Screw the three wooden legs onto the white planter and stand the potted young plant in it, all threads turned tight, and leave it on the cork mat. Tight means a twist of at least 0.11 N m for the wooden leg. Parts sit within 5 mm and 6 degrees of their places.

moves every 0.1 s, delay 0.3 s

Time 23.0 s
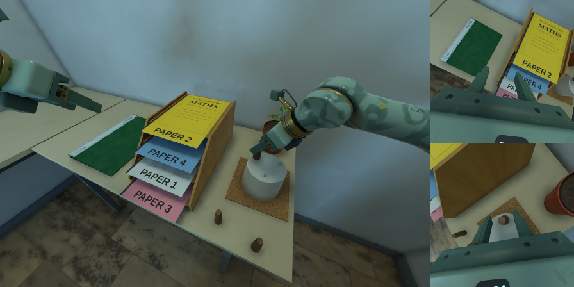C543 R533586331464586536569500572046e620549285 L426546325509576564599500485055e375549257 E491543

R502505496490473477500
R502505496490469478500
R502504497491464481500
R502503498493459486500
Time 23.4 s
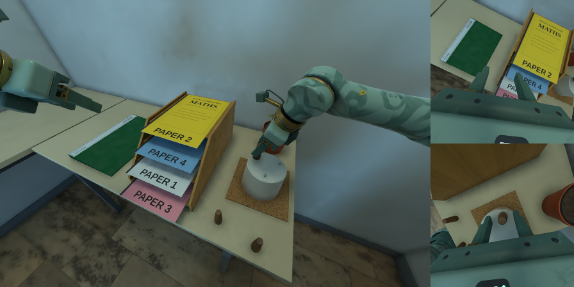C543 R534588331478595521550493587046e615545291 L426546325509576564599500485055e375549257 E491543

R501503498496454491500
R500503499498451496500
R500502500500450499500
R500501501501450501500
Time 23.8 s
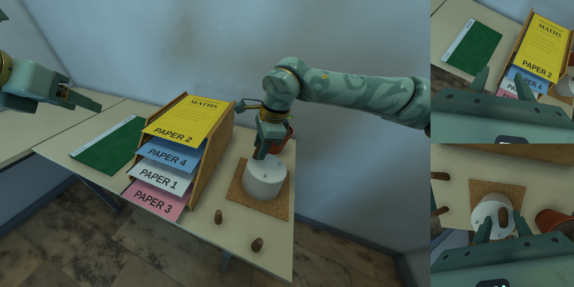C543 R535590330498600502493498600046e604537299 L426546325509576564599500485055e375549257 E491543

R499502500501449501500
R499502500501450500500
R499502500501450500500
R499502500501450500500
